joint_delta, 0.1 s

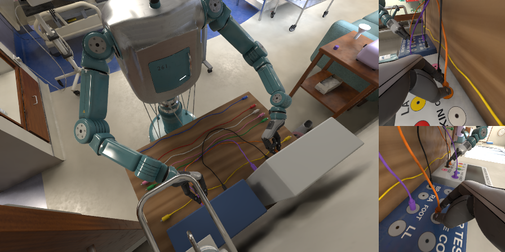R joints 53 37 -45 85 72 -38 -87, 663 -174 920, 82 1 -57, -1 100 0, 0, tips 16 37 124, 16 59 125, 7 45 62. L joints 48 37 -44 74 89 -33 -111, 661 223 850, 81 -1 -58, 1 100 0, 1, tips 16 -36 123, 16 -59 125, 7 -45 62. Torso joints 287. Base. Camera 728 -239 1582, -45 24 -86, 51 86 -3

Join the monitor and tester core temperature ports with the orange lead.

R512488500469513501477499t505537479i507462477m500500501 L513484506465512495473499t504463479i508539476m500500500
